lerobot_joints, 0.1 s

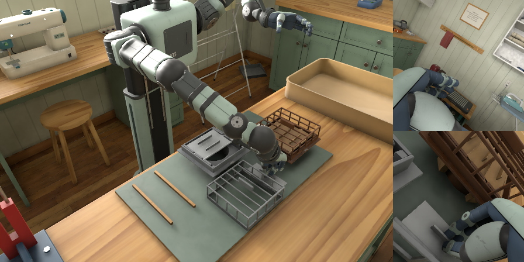R joints 98 12 25 36 -12 -64 -79, 635 -160 26, -5 -9 -99, 13 99 -10, 0, tips 12 32 104, 19 43 105, 5 44 104, -8 34 53. L joints 149 45 54 139 49 53 69, 513 127 352, 70 -71 -12, -71 -70 -5, 81, tips 13 10 103, 18 -89 104, 3 -89 105, -11 -90 102. Torso joints 721. Base. Camera 928 -780 705, -54 58 -61, 75 66 -3
{"right_j1.pos": 97.7, "right_j2.pos": 12.0, "right_j3.pos": 24.9, "right_j4.pos": 36.3, "right_j5.pos": -11.5, "right_j6.pos": -63.6, "right_j7.pos": -79.2, "right_grip.pos": 0, "right_thumb_x.pos": 12.1, "right_thumb_y.pos": 32.2, "right_thumb_z.pos": 104.3, "right_index_x.pos": 19.3, "right_index_y.pos": 43.4, "right_index_z.pos": 105.0, "right_middle_x.pos": 4.7, "right_middle_y.pos": 44.0, "right_middle_z.pos": 104.1, "right_ring_x.pos": -8.4, "right_ring_y.pos": 34.0, "right_ring_z.pos": 52.8, "left_j1.pos": 148.6, "left_j2.pos": 44.9, "left_j3.pos": 53.8, "left_j4.pos": 139.4, "left_j5.pos": 49.4, "left_j6.pos": 53.3, "left_j7.pos": 69.3, "left_grip.pos": 100, "left_thumb_x.pos": 12.6, "left_thumb_y.pos": 10.3, "left_thumb_z.pos": 103.3, "left_index_x.pos": 17.8, "left_index_y.pos": -89.0, "left_index_z.pos": 104.3, "left_middle_x.pos": 3.3, "left_middle_y.pos": -89.5, "left_middle_z.pos": 105.3, "left_ring_x.pos": -10.6, "left_ring_y.pos": -90.1, "left_ring_z.pos": 102.1, "t1.pos": 720.5, "forward.pos": 0.0, "left.pos": 0.0, "turn_left.pos": 0.0}

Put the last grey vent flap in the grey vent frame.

{"right_j1.pos": 97.4, "right_j2.pos": 11.9, "right_j3.pos": 24.7, "right_j4.pos": 36.1, "right_j5.pos": -11.4, "right_j6.pos": -63.6, "right_j7.pos": -79.3, "right_grip.pos": 0, "right_thumb_x.pos": 13.4, "right_thumb_y.pos": 44.0, "right_thumb_z.pos": 100.5, "right_index_x.pos": 18.2, "right_index_y.pos": 38.9, "right_index_z.pos": 103.1, "right_middle_x.pos": 4.4, "right_middle_y.pos": 41.4, "right_middle_z.pos": 102.7, "right_ring_x.pos": -8.4, "right_ring_y.pos": 34.0, "right_ring_z.pos": 50.9, "left_j1.pos": 148.5, "left_j2.pos": 44.9, "left_j3.pos": 53.8, "left_j4.pos": 139.2, "left_j5.pos": 49.3, "left_j6.pos": 53.2, "left_j7.pos": 69.1, "left_grip.pos": 100, "left_thumb_x.pos": 12.6, "left_thumb_y.pos": 10.3, "left_thumb_z.pos": 103.3, "left_index_x.pos": 17.8, "left_index_y.pos": -89.0, "left_index_z.pos": 104.3, "left_middle_x.pos": 3.3, "left_middle_y.pos": -89.5, "left_middle_z.pos": 105.3, "left_ring_x.pos": -10.6, "left_ring_y.pos": -90.1, "left_ring_z.pos": 102.1, "t1.pos": 720.4, "forward.pos": 0.0, "left.pos": 0.0, "turn_left.pos": 0.0}
